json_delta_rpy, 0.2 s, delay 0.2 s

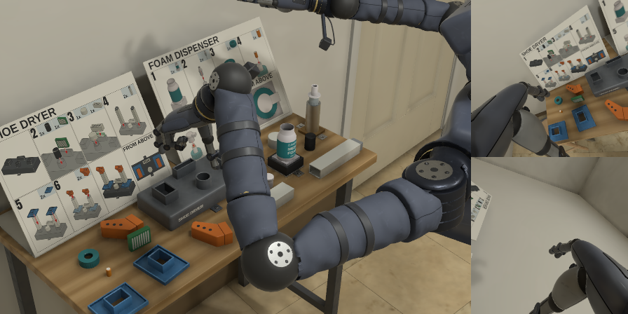R 674 -184 437, 99 3 -17, 6 86 50, 96, tips 15 -12 123, 23 106 124, 6 106 125, -10 40 66, -21 39 60. L 519 321 333, 0 0 -100, -100 0 0, 96, tips 15 12 123, 23 -106 124, 6 -106 125, -10 -40 66, -21 -39 60. Camera -151 1249 1128, 43 -70 -57, -85 -52 0

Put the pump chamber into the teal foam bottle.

{"right": {"position": {"x": -11.8, "y": -31.8, "z": -52.8}, "rotation": {"roll": 12.3, "pitch": 18.2, "yaw": -8.3}}}
